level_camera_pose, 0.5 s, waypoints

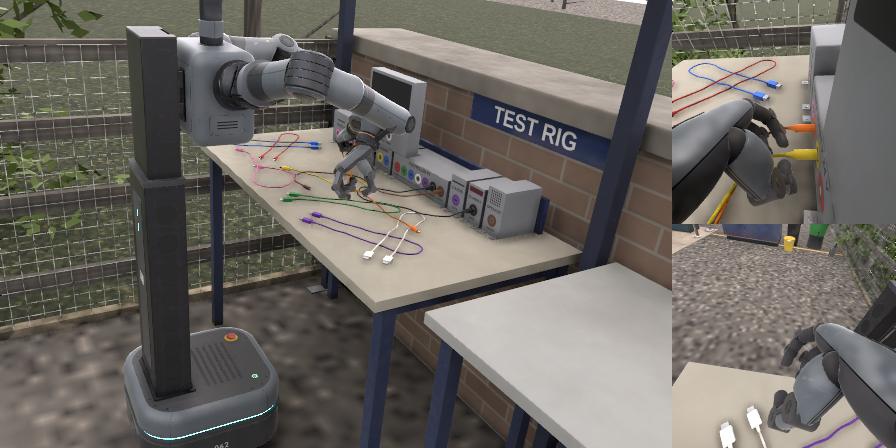R 91 577 1443, 25 88 -40, -95 14 -29, 18, tips 17 22 108, 26 70 109, 6 44 75, -13 40 67. L 117 690 2192, 35 86 36, 78 -6 -62, 6, tips 17 -30 108, 25 -62 109, 6 -44 75, -13 -40 66. Base. Camera 1568, 3 41 91, 100 -7 0
R523644611525588460405514471018t500500500i500500500m500500500r500500500 L529672798535586536578494438006t500500500i500500500m500500500r500500500 B500500500

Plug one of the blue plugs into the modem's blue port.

Rt500500501 L515660803540587529568492427017t500507500i501493500
